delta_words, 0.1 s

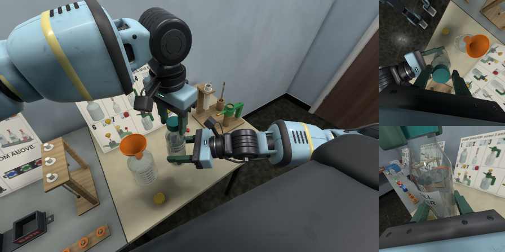R -49 424 288, -94 31 13, 13 0 99, 55. L -41 306 287, 0 100 2, -79 -1 61, 50. Base. Head -24 47. Camera 1385, 0 74 68, 100 0 0

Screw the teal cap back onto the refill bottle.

R up 1 close 10 L right 0 cw 3 E500500
